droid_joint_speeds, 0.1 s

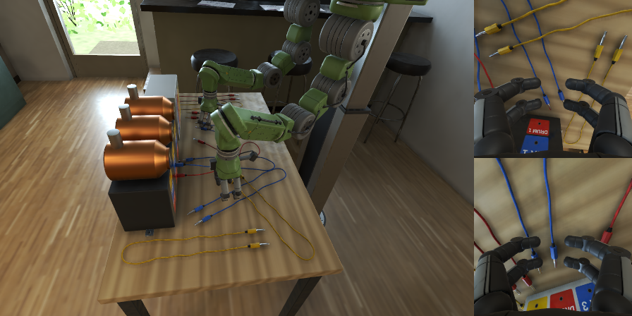R joints -23 -7 51 64 128 135 88, 479 -35 35, 3 -2 -100, 43 90 0, 33, tips 18 -25 131, 18 24 131, -18 24 131, -18 -24 130. L joints 32 -4 56 65 110 159 -2, 446 424 98, -1 0 -100, -16 99 0, 34, tips 18 25 131, 18 -25 131, -18 -25 131, -18 25 131. Torso joints 706. Base. Camera 515 921 672, -14 -74 -66, -99 13 6

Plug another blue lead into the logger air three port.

[0.00, 0.00, -0.01, 0.01, 0.01, -0.01, 0.01, 0.74, 0.000, 0.000, 0.000, 0.000, 0.000, 0.000, 0.000, 0.000, 0.000, 0.000, 0.000, 0.000, 0.00, -0.01, 0.01, 0.00, 0.00, 0.00, 0.00, 0.74, 0.000, 0.000, 0.000, 0.000, 0.000, 0.000, 0.000, 0.000, 0.000, 0.000, 0.000, 0.000, 0.000, 0.000, 0.000, 0.00]
